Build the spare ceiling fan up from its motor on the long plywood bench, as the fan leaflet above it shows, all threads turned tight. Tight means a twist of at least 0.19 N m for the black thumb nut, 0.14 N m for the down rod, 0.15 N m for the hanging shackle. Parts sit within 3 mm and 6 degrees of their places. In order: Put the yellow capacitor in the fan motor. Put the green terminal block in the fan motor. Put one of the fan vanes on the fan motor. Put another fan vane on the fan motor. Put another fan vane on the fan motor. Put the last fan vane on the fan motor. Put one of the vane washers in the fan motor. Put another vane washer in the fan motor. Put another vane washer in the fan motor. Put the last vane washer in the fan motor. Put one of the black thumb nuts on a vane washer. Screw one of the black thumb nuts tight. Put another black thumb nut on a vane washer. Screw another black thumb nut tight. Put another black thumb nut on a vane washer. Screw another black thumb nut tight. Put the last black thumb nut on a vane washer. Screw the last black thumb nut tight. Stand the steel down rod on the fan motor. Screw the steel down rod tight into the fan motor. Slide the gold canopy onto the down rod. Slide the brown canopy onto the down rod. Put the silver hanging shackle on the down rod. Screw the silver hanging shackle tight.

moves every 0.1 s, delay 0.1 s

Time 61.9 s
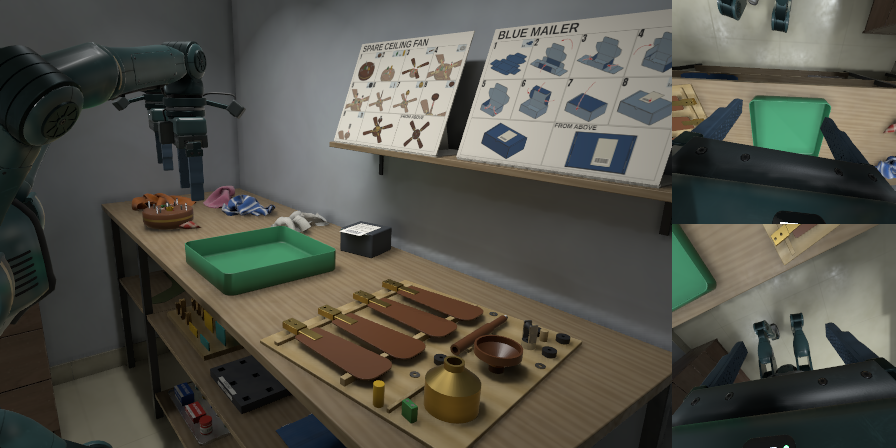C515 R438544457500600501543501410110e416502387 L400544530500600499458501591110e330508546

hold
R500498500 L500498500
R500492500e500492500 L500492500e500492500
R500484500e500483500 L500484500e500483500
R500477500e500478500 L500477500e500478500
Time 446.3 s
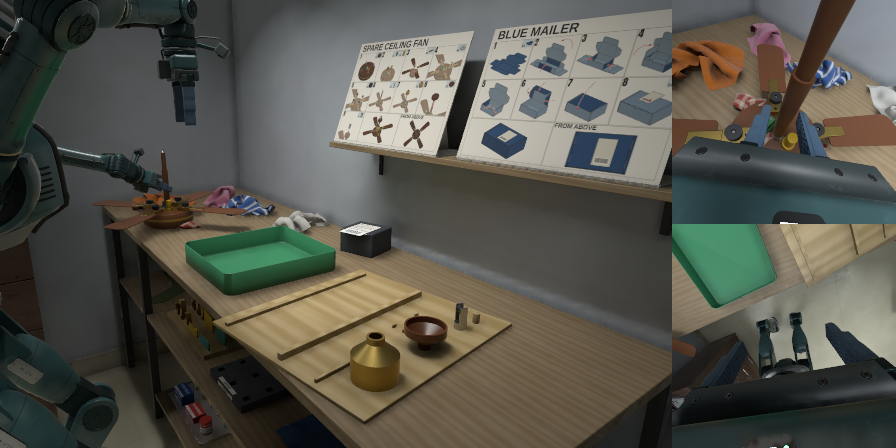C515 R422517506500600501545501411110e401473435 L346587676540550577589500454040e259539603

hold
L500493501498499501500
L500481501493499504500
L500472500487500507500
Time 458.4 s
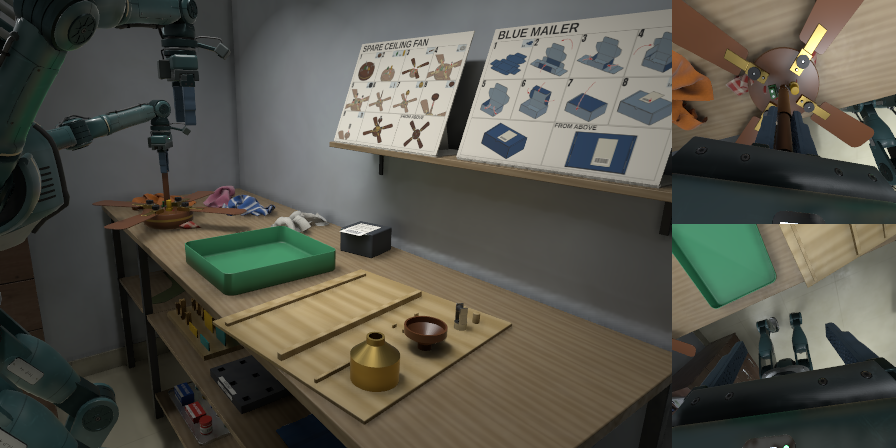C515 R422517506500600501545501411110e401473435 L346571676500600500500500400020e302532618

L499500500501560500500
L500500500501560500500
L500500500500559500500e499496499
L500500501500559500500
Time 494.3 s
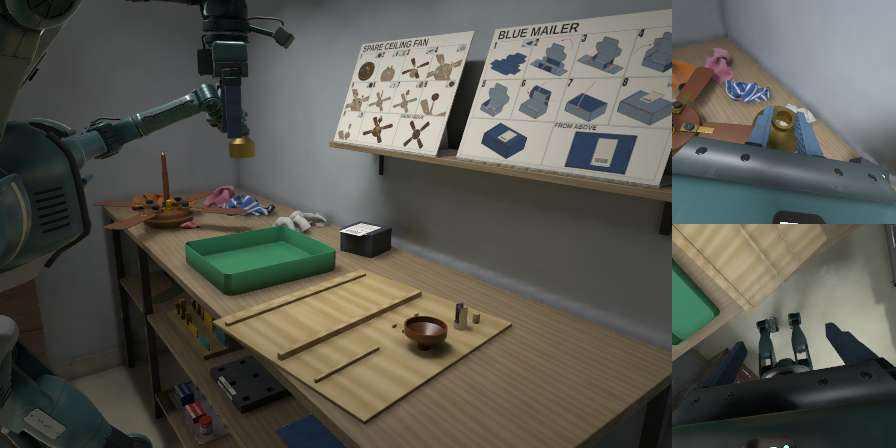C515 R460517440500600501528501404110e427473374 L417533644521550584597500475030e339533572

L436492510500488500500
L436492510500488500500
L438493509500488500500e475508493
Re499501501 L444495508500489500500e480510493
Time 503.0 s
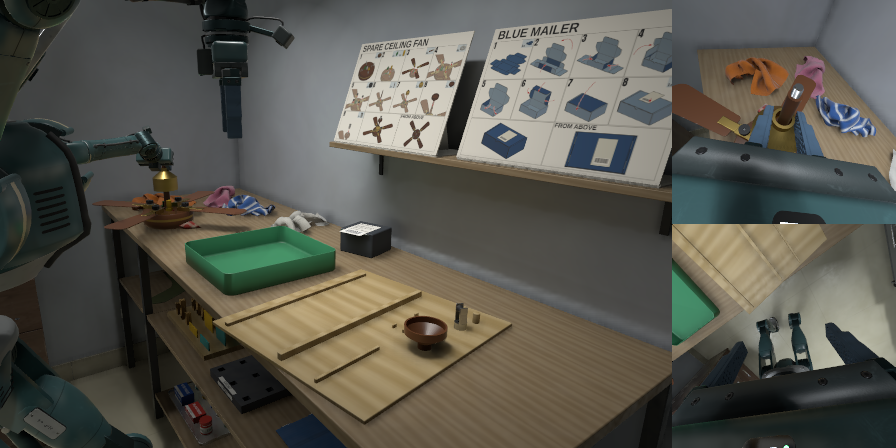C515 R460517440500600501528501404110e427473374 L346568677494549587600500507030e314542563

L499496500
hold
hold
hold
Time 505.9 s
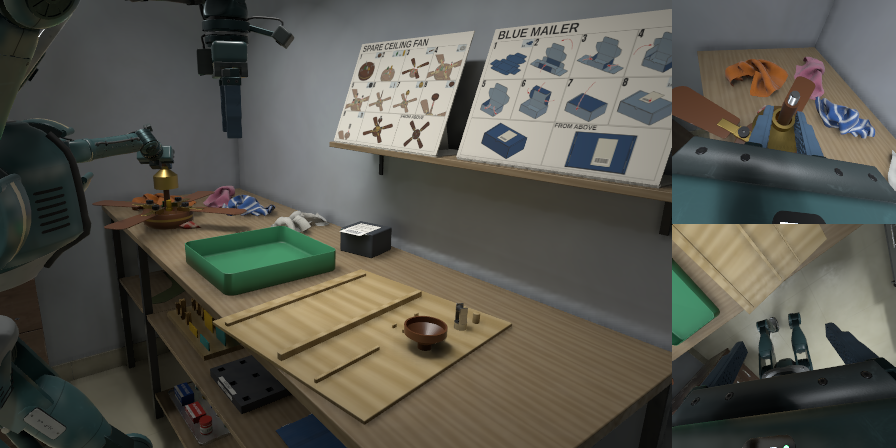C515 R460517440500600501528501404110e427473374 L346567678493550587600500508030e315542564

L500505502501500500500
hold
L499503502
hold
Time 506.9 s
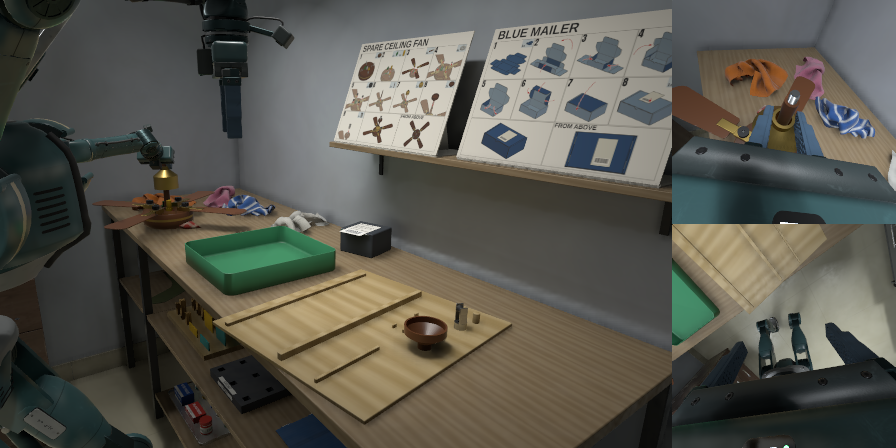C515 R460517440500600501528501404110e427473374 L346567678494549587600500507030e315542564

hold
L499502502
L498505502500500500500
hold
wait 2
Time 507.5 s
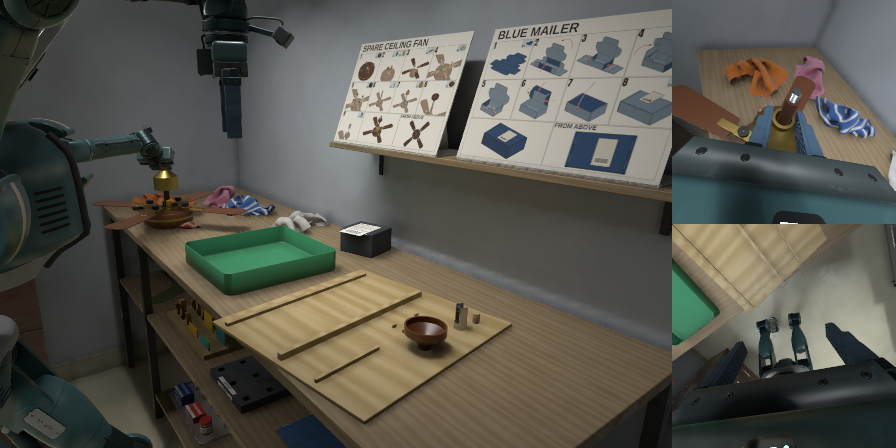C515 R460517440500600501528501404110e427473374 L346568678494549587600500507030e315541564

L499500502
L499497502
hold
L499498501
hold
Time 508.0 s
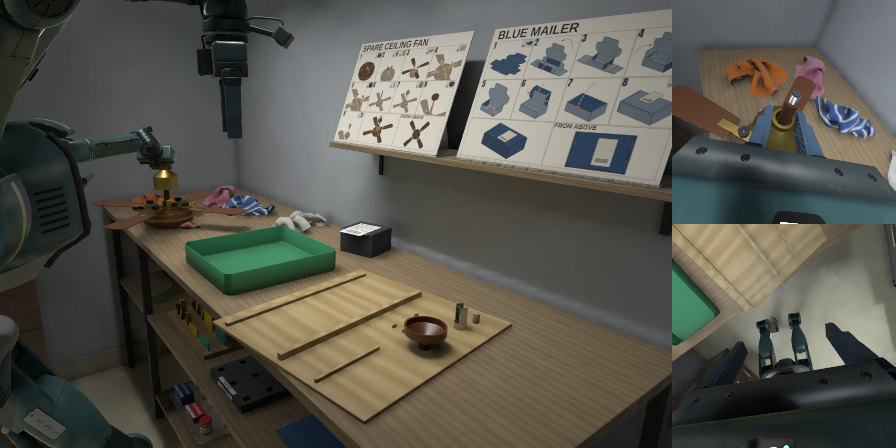C515 R460517440500600501528501404110e427473374 L346567678494550587600500507030e315541564

hold
L500500499e499504499
L501499498
L501500498
hold
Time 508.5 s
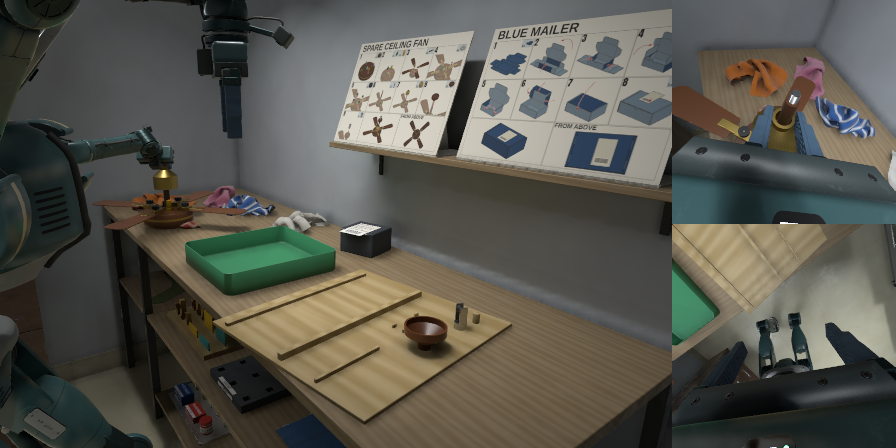C515 R460517440500600501528501404110e427473374 L346567678494549587600500507030e315542563

hold
hold
L500504499
L500508499
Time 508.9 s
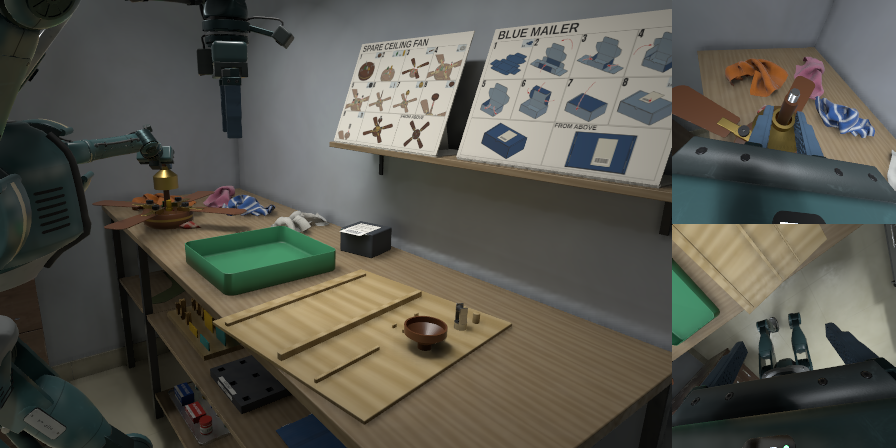C515 R460517440500600501528501404110e427473374 L346567677494549587600500507030e315542563

L500506499
hold
hold
L500500500
L500502500
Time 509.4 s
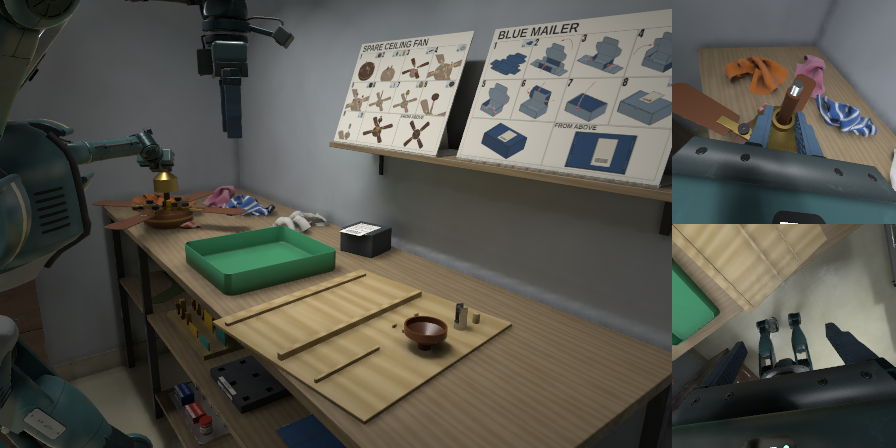C515 R460517440500600501528501404110e427473374 L346569677494549587600500507030e314543563

L500510500
L500518500
L500523500
L501524500
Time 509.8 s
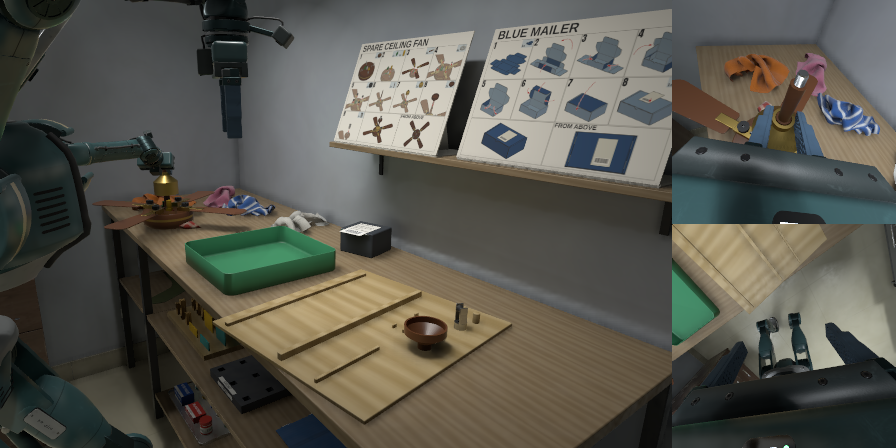C515 R460517440500600501528501404110e427473374 L346573677493549587600500508030e314543563

L501524500
L500523500e503503501
L500518500e503504501
L500513500
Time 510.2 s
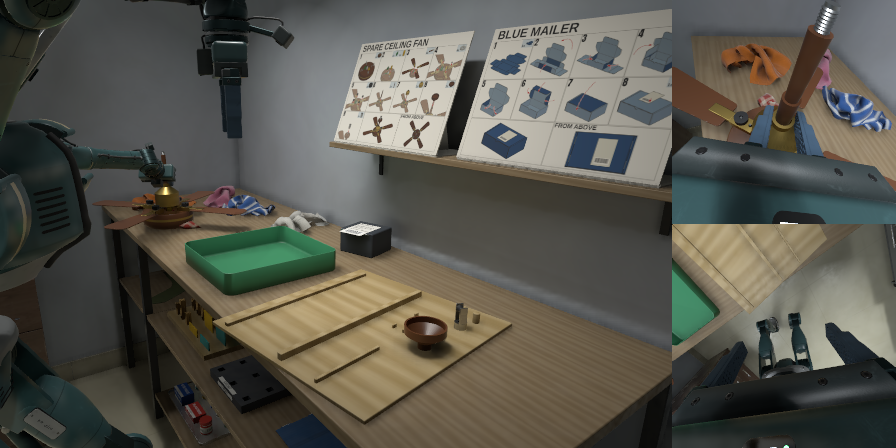C515 R460517440500600501528501404110e427473374 L346583677494549587600500507030e316543564

L500507500
hold
hold
hold
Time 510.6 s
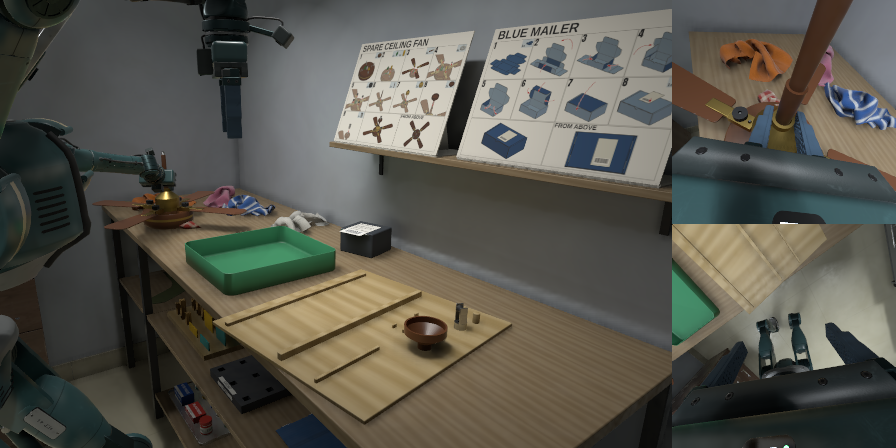C515 R460517440500600501528501404110e427473374 L346586677493549587600500507030e316543564

L500501500499500500516
hold
hold
hold
hold
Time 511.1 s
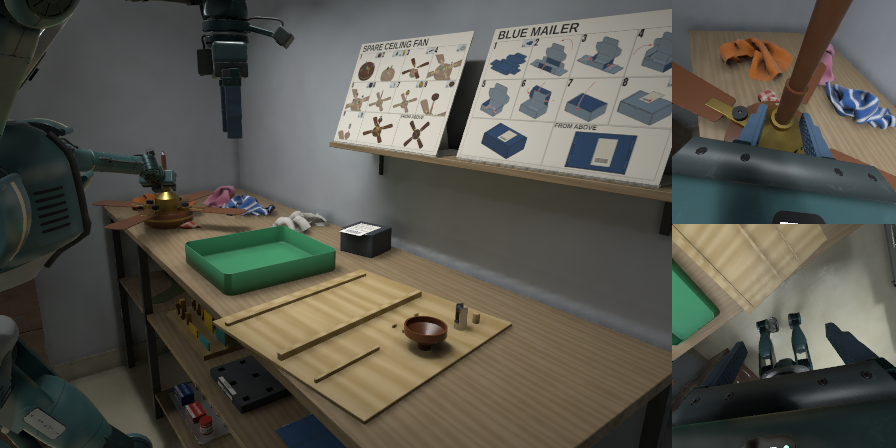C515 R460517440500600501528501404110e427473374 L346587677493550586600500507046e316543564

hold
hold
L501500488
L502500477
L501499473
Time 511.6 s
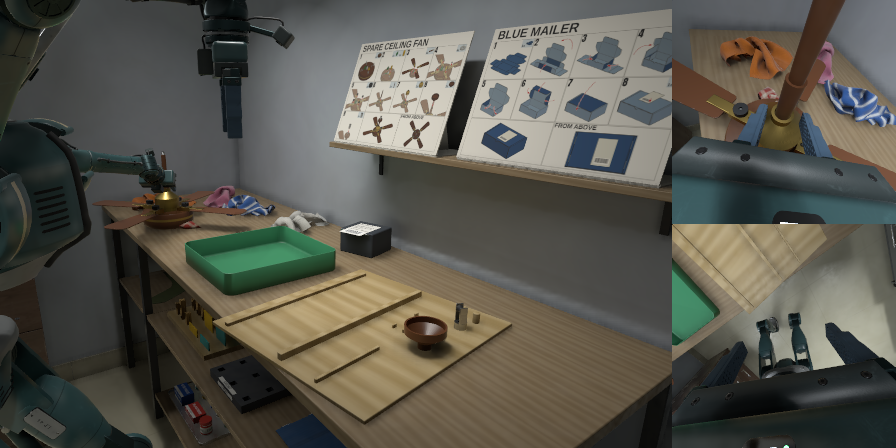C515 R460517440500600501528501404110e427473374 L347587674494550586600500507046e315544563

L501499477501500500500
L501500486
hold
hold
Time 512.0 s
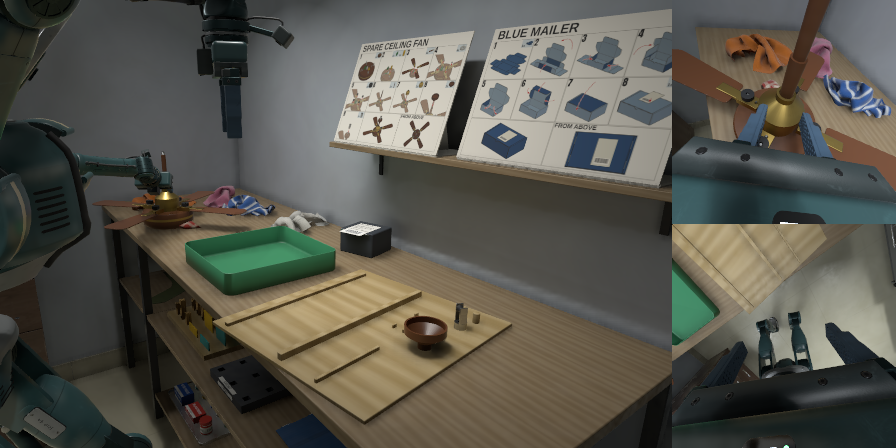C515 R460517440500600501528501404110e427473374 L347587666494549587600500507046e307545559

hold
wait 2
B501500495
B506500482
B512500464
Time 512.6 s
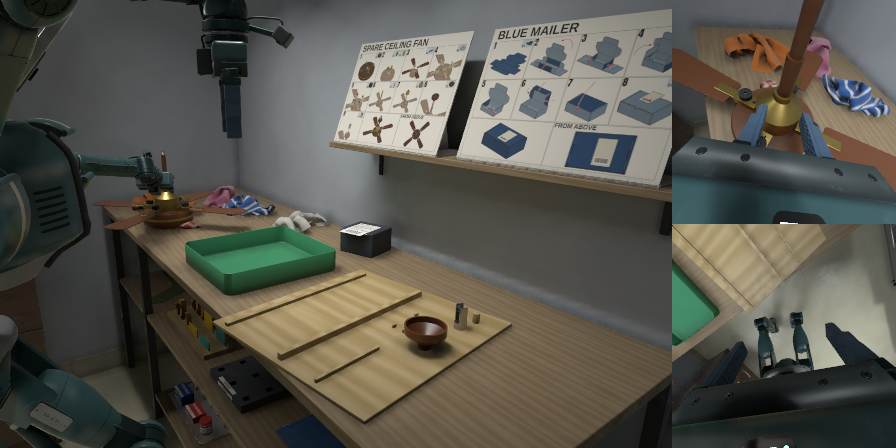C515 R460516439500600501527501404110e426473374 L349587666495549587600500506046e308545559

B517499449
B520498440
B520498439
B518499446
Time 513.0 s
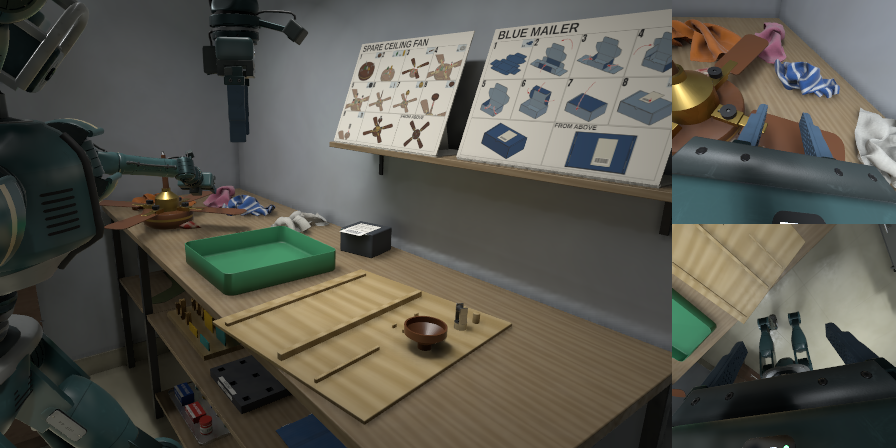C515 R468517422500600501510501401110e422473364 L398587665510549586599500489046e339545567

B513500460
B507500478
B503500488
B506501481
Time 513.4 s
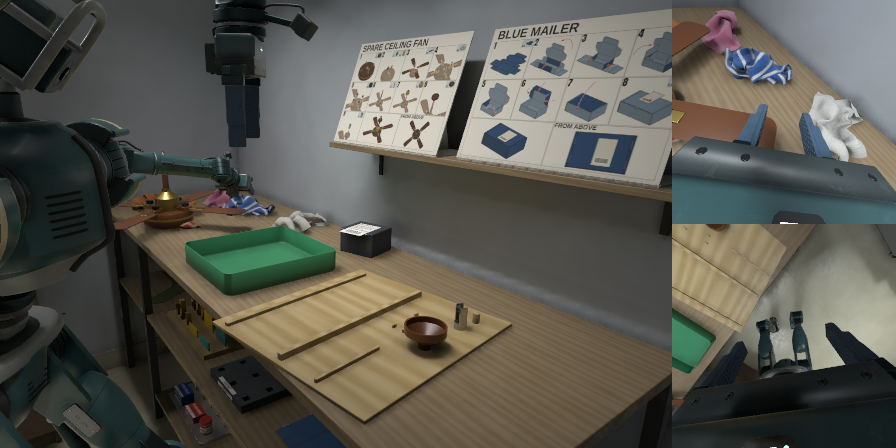C515 R470517414500600501502501400110e420473359 L421587661517549585598500481046e354545569

B512503463
B517504447
B520504439
B520503440
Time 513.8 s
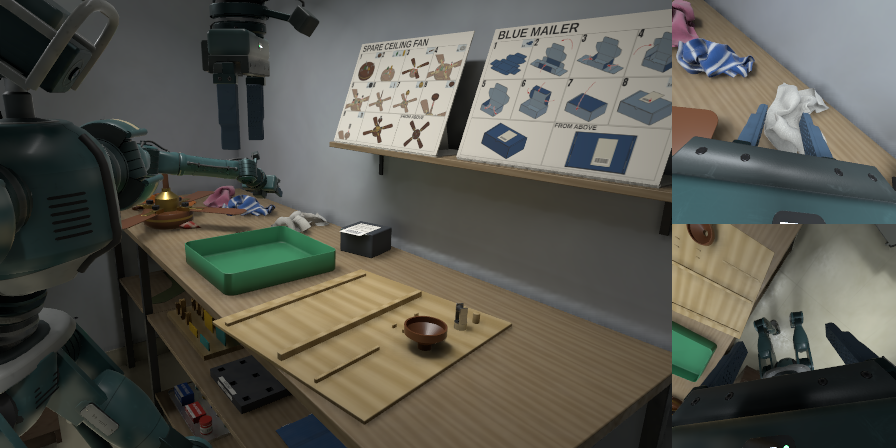C515 R472517402500600501488501401110e415473354 L457587653529549582594500467046e379545571

B517503448
B512503463
B506502482
hold
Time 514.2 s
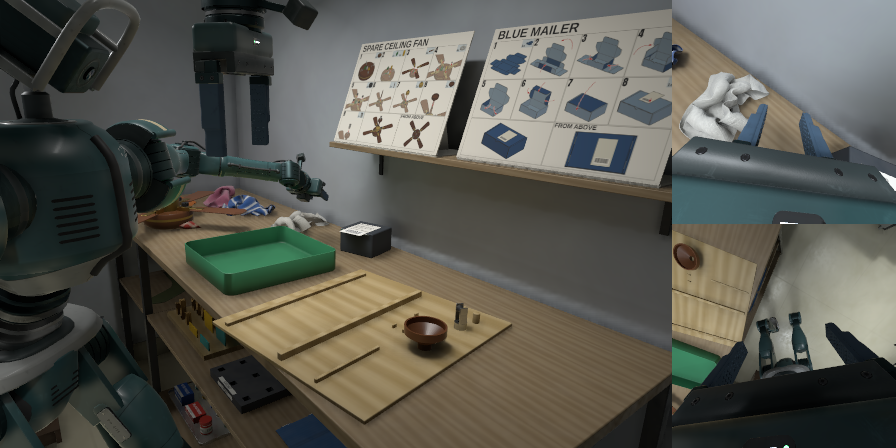C515 R473517391500600501476501403110e410473350 L487587642538549578590500457046e399545570

hold
hold
hold
hold
hold
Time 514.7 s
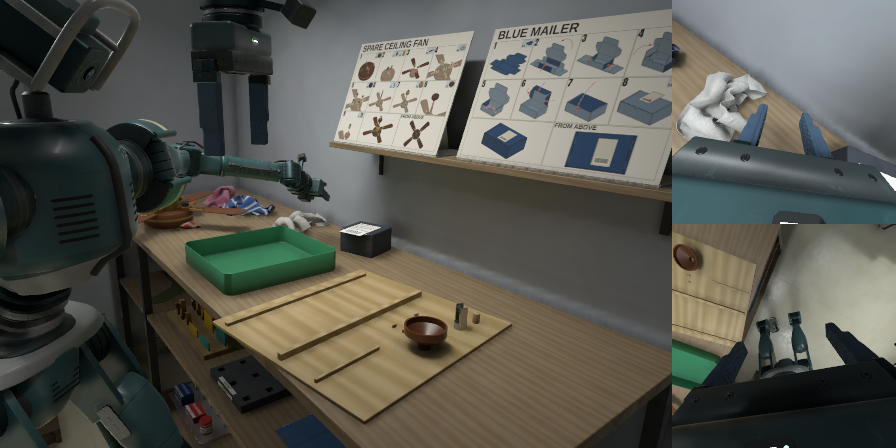C515 R472517391500600501477501403110e410473350 L486587643538549578590500457046e399545570

L506501482497502501500
L512502462494503503540
L518501447493504504540e500499500
L521502439492505505540e503501500
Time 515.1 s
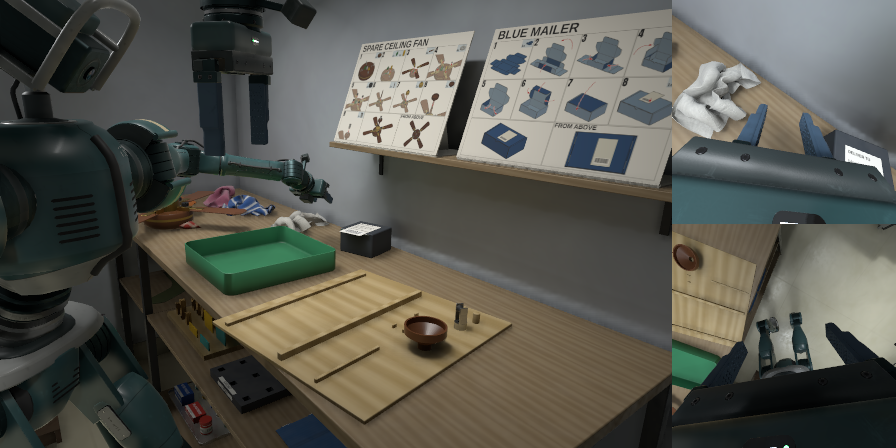C515 R472517391500600501477501403110e410473350 L491587629539556574588500453056e398544570

L522503435490506505540
L522503434490506506500
L521503434491506506500
L521502434491506506500e523495501
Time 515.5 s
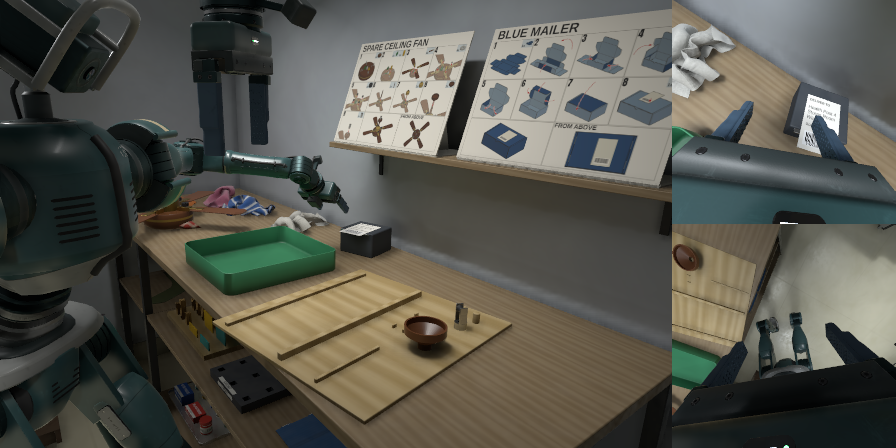C515 R472517391500600501477501403110e410473350 L499588605540566563585500447087e401543570

L521503434490506506500e529496499
L522502433490506506500e533496498
L522501434491506506500
L520503434491506507500
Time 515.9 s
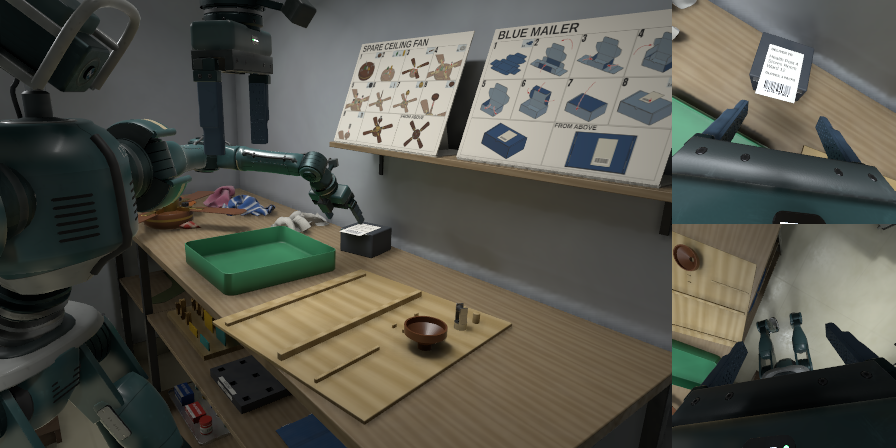C515 R472517391500600501477501403110e410473350 L508589574538579549579500439096e417540569

L520502434491505507500
L520502434492505507500
L520502434492506508500
L520502434492506508500
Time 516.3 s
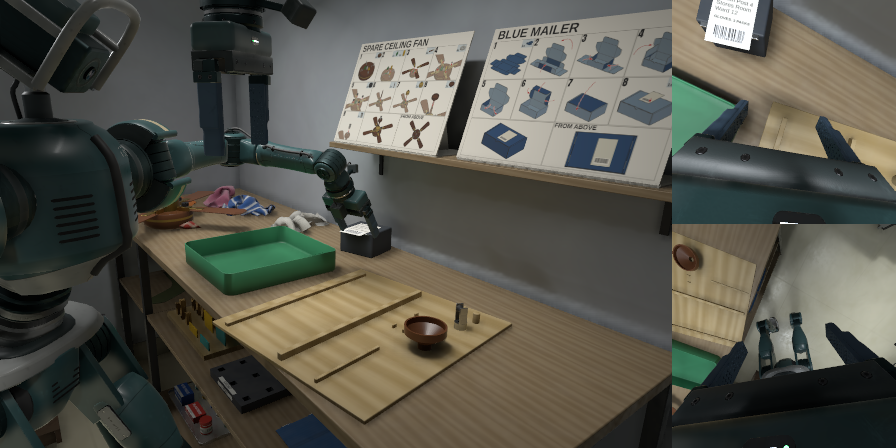C515 R472517391500600501477501403110e410473350 L517590546532587536574500433096e435535564

L520502434492506507500e546487475
L519502434492506507500e544487472
L519501435492506508500e543490468
L519501434492506508500e540491465
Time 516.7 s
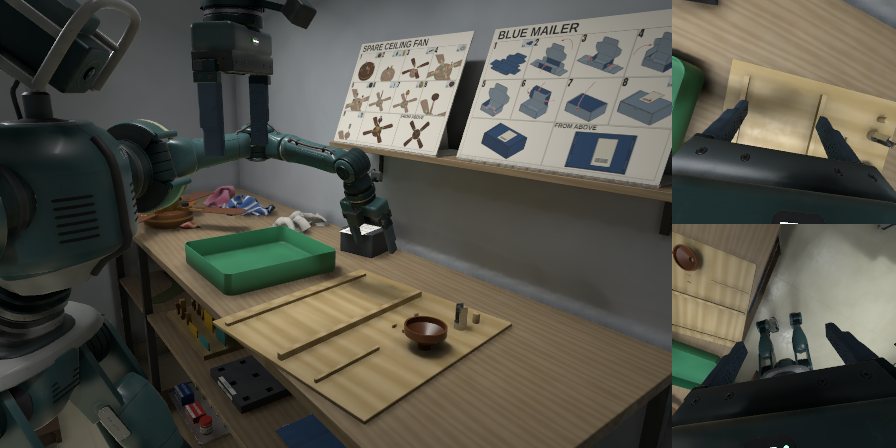C515 R472517391500600501477501403110e410473350 L524591522526593525569501428096e450531556

L519501434492506508500
L518500435492506508500
L518502435493506508500
L518502436493506508500
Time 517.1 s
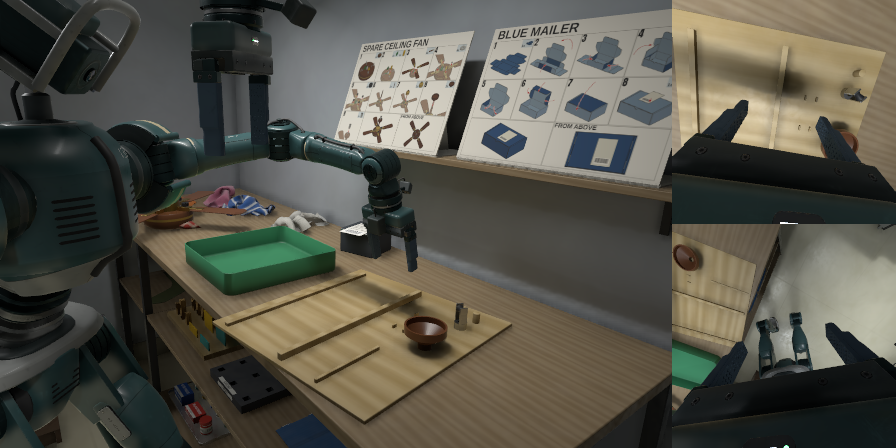C515 R472517391500600501477501403110e410473351 L532591494515598513563500422096e467529539

L517504439493505508500
L515507445494505507500e522505449
L513513452495504506500
L512519459496504505500
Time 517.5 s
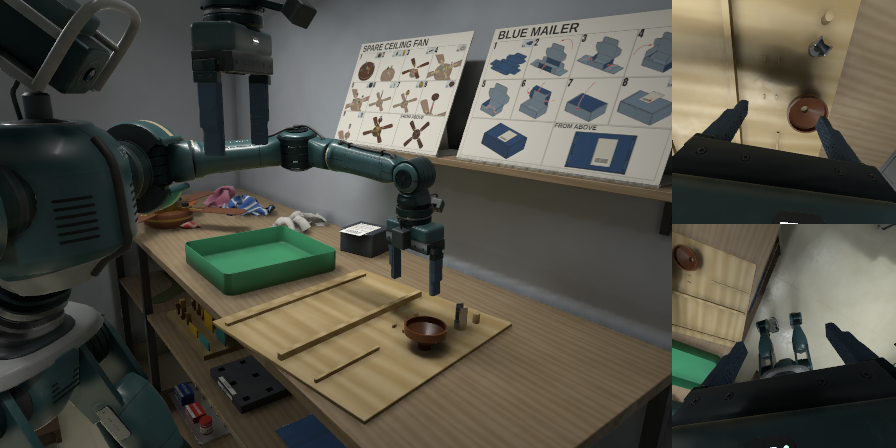C515 R472517391500600501477501403110e410473351 L540594467504600503556500417096e480532512

L508526471497503504500
L505527483
L502518494
L501507499
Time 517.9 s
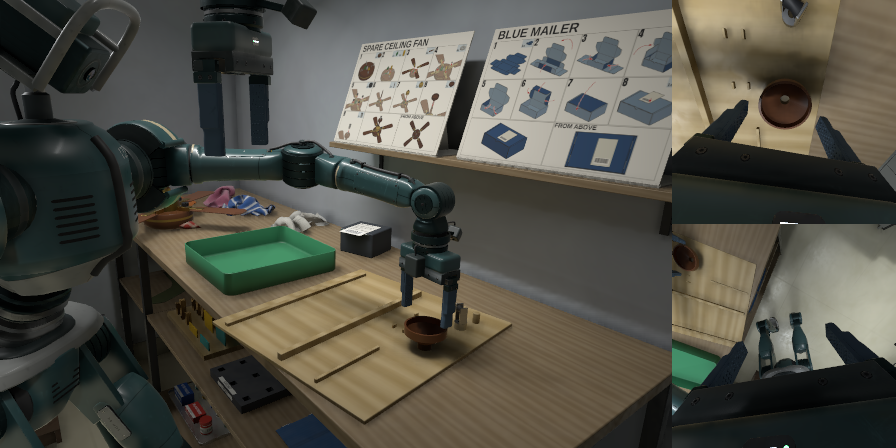C515 R472517391500600501477501403110e410473350 L542604458500600500554500416096e482538501

hold
hold
L501508501
L501516501
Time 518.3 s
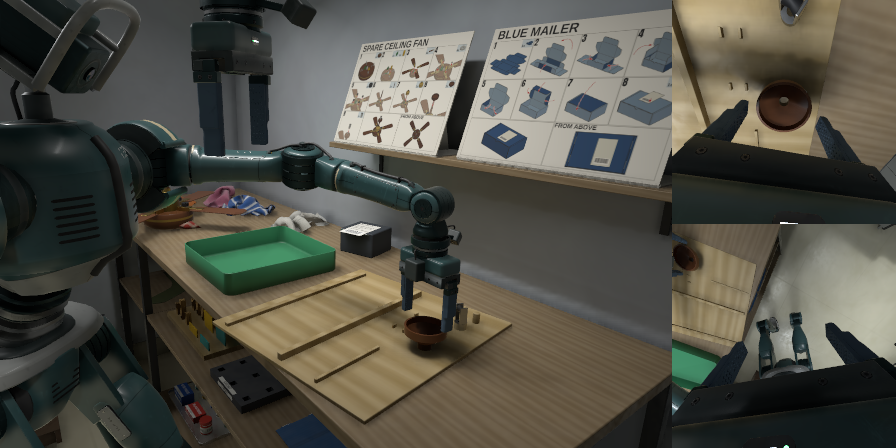C515 R472517391500600501477501403110e410473350 L543605458500600500554500416096e482539501

L500518501
L500512500
L500506500
hold
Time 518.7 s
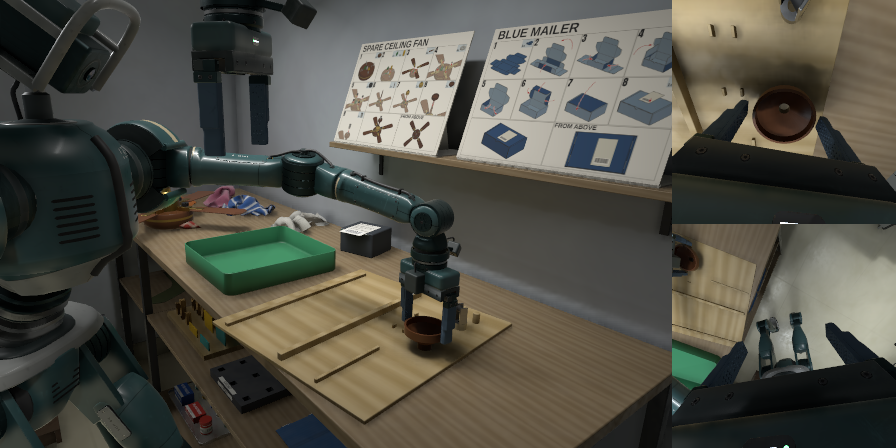C515 R472517391500600501477501403110e410473350 L543610458500600500554500416096e482542501

hold
L500500500500500500460
L500500500500500500460
L500500500500500500460
L500500500500500500460
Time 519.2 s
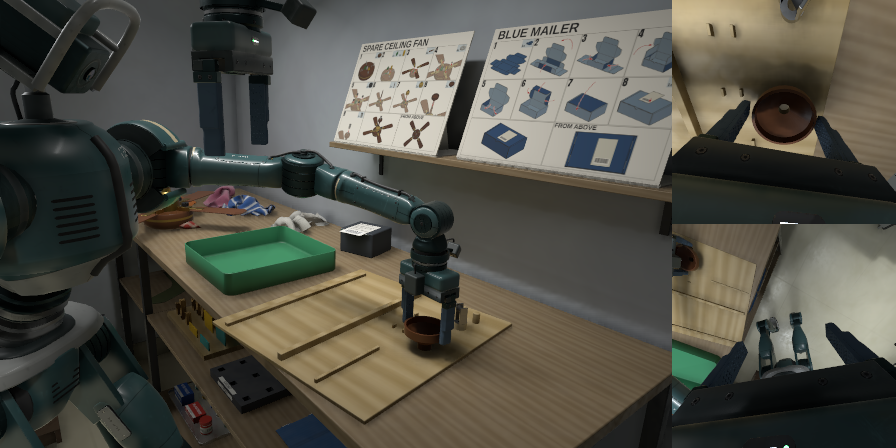C515 R472517391500600501477501403110e410473350 L543611458500600500554500416082e482542500

L500500500500500500490
L500500500500500500490
L500500500500500500490
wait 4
L500483501
Re500500499 L499465503e500480507
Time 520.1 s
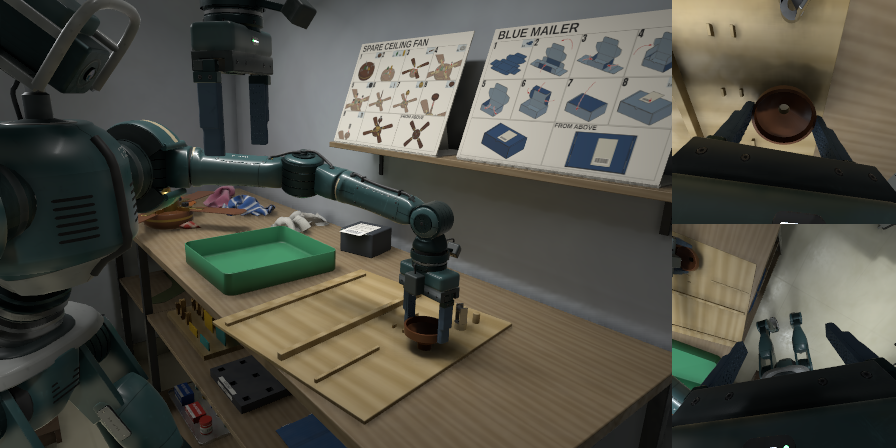C515 R472517391500600501477501403110e410473350 L543610458500600500554500416080e482541501

L497452508500498500500e499473513
L495450515500497501500e496472518
L493451524500495501500e492475527
L489455532500493500500
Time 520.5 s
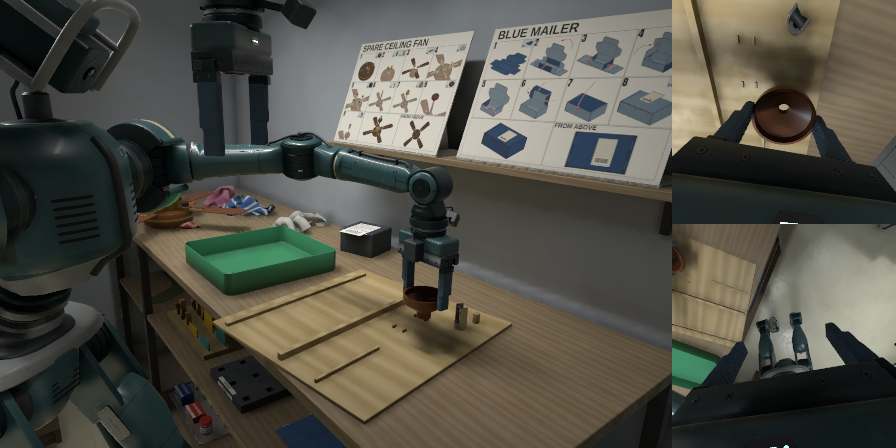C515 R472517391500600501477501403110e411473350 L541590463500600500557500418080e481529509

L486461541500491500500
L484467548500490501500
L483473553500489501500
L482477556500488500500e475491544
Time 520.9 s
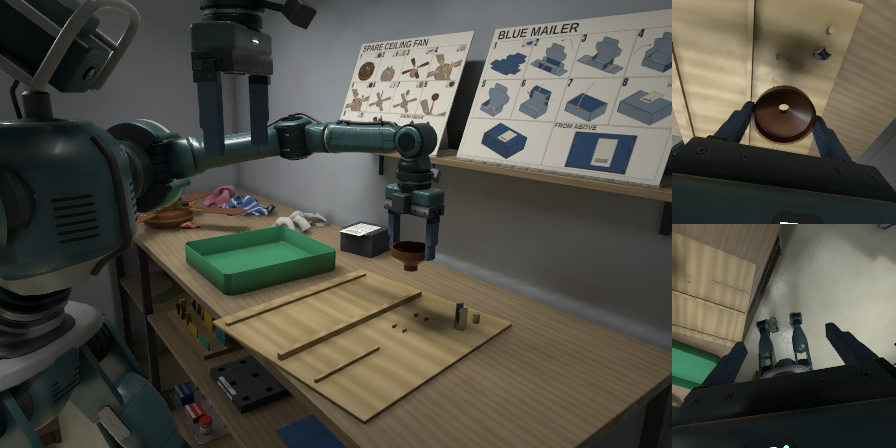C515 R472517391500600501477501403110e410473350 L535574481500600500567500426080e474524527

L481479557500487500500
L481479557500488501500
L481479557500488501500
L481479557501488500500
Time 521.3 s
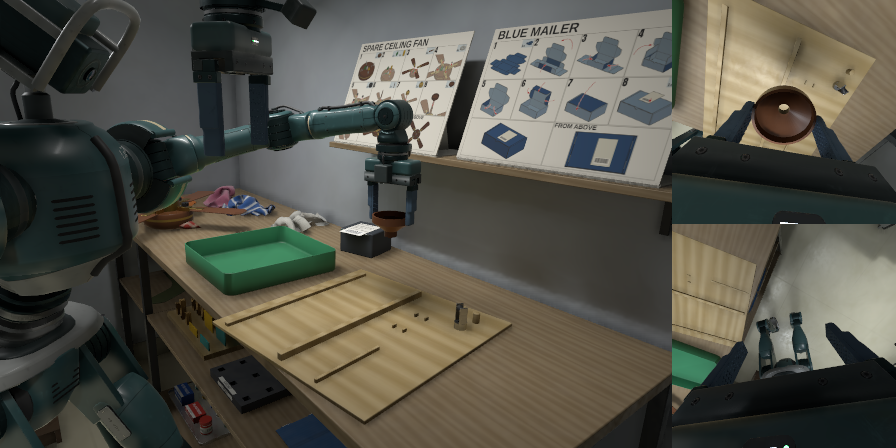C515 R472517391500600501477501403110e410473350 L527565505500600499580499439080e462522544

L481479557501488500500
L481479556500488501500e473498523
L482479556500487501500e474500520
L482479557500487500500e478502517
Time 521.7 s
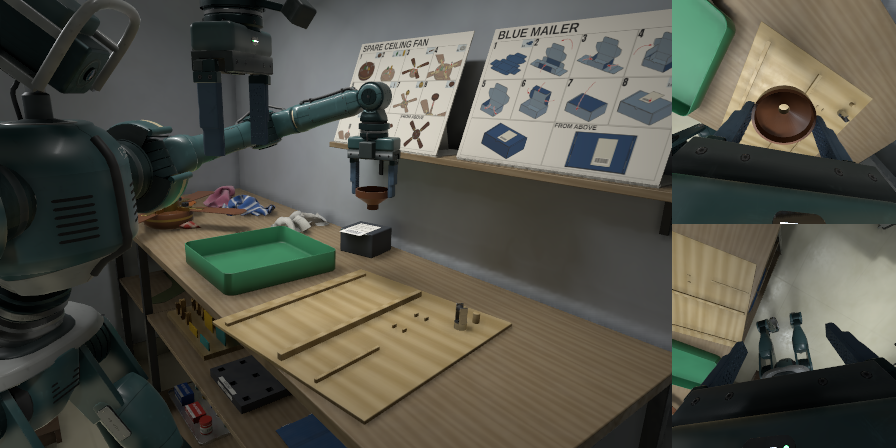C515 R472517391500600501477501403110e410473350 L519556529500600499589500455080e450523554

L481479557501488500500
L481479556501488501500
L482479554500488501500e485494507
L483480552500489500500e483486506
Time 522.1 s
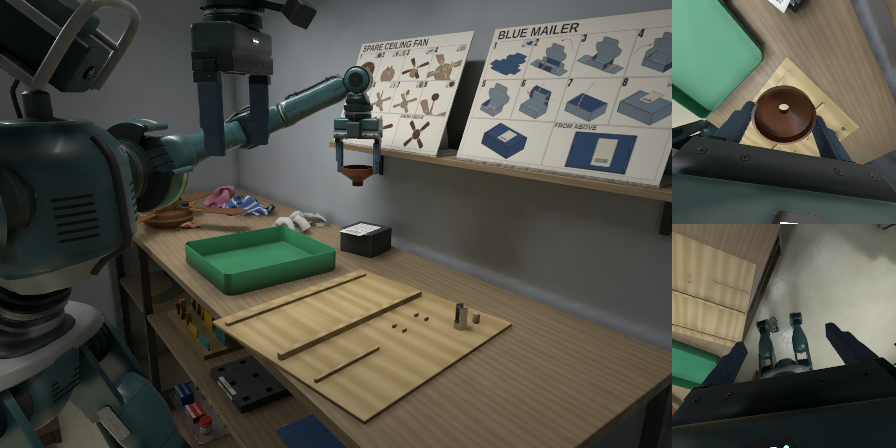C515 R472517391500600501477501403110e410473350 L511547552500600499596500472080e443523559

L482479553501489500500e483481504
L481479554501488500500e487479501
L484482547501490500500e492481498
L488486536501492500500e497485497
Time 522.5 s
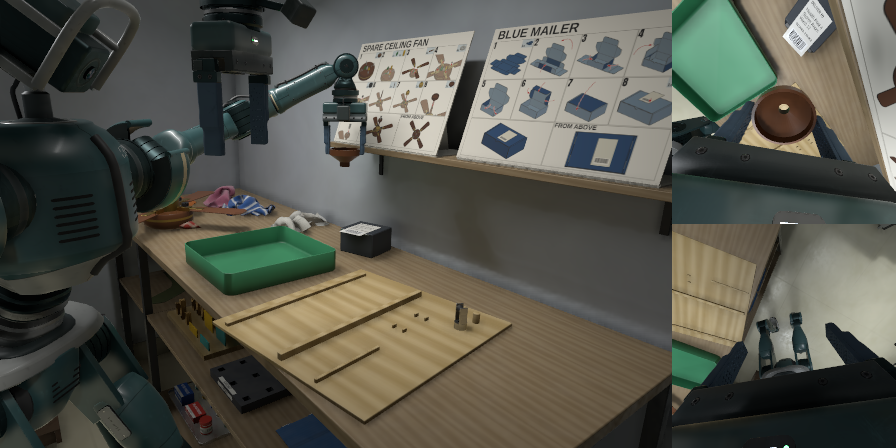C515 R472517391500600501477501403110e410473350 L504540572500600499599500486080e438517560

L494491521e500490497
hold
hold
hold
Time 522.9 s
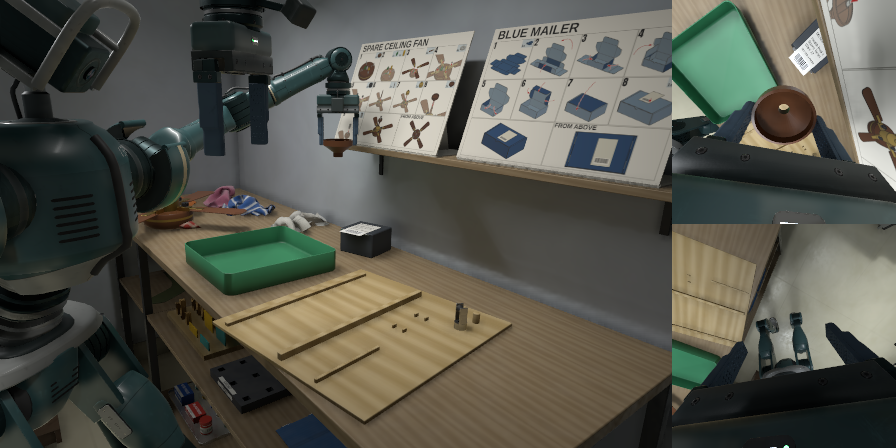C515 R472517391500600501477501403110e410473350 L501536582500600499600500493080e437513560

hold
B497503507
B491510522
B484518539
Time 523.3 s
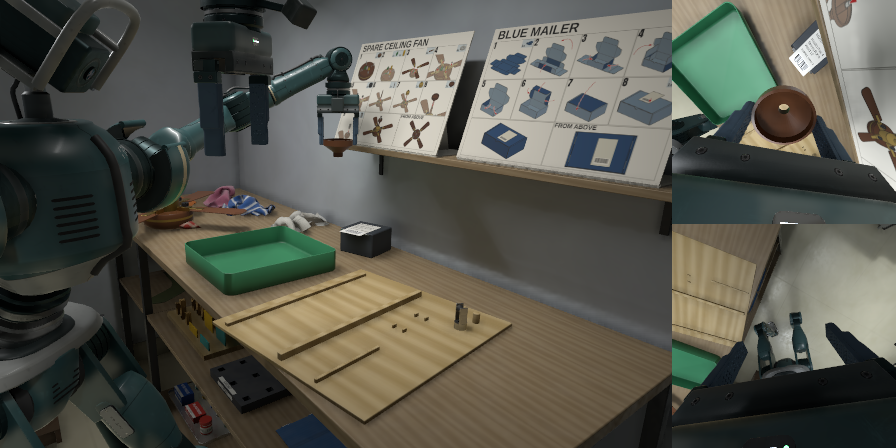C515 R473517393500600501478501402110e412473353 L499536584500600500600500494080e433513563

B478524554
B474529563
B473530567
B474529565
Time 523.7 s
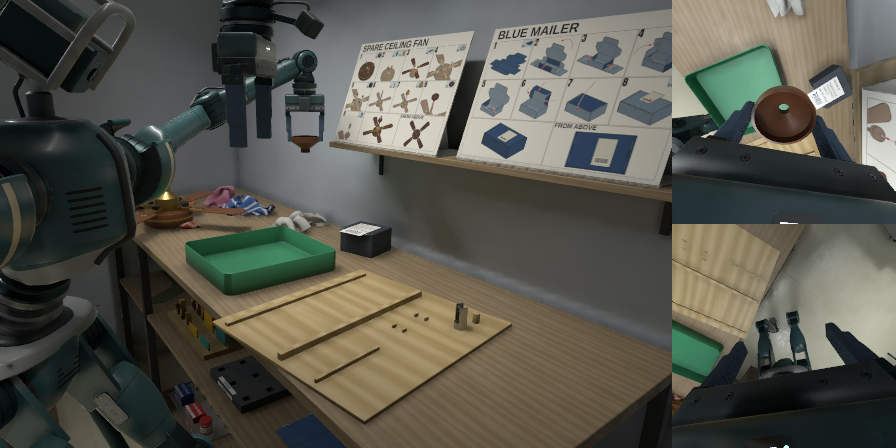C515 R472517421500600501494501400110e419473373 L466536614500600500599500511080e403513584

B476526559
B481521547
B488514531
B495506514
